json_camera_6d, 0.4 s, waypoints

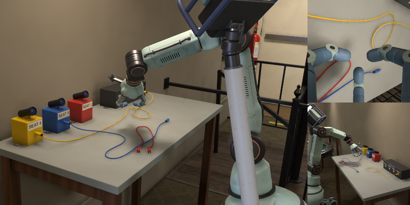R -98 1 1451, -14 55 82, 77 -45 44, 28, tips 0 -22 133, 19 11 133, -19 11 133. Base. Camera 1336, 5 -96 -27
{"arm": {"position": [-0.098, 0.001, 1.451], "rotation": [-0.618, -0.697, 0.363, 0.773, -0.454, 0.443], "gripper": 0.028, "thumb": [0.000, -0.022, 0.133], "index": [0.019, 0.011, 0.133], "middle": [-0.019, 0.011, 0.133]}, "base": [0.000, 0.000, 0.000]}

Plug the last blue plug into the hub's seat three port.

{"arm": {"position": [0.021, 0.020, 1.514], "rotation": [-0.255, -0.688, 0.680, 0.962, -0.249, 0.109], "gripper": 0.028, "thumb": [0.000, -0.022, 0.133], "index": [0.019, 0.011, 0.132], "middle": [-0.019, 0.011, 0.133]}, "base": [0.000, 0.000, 0.000]}
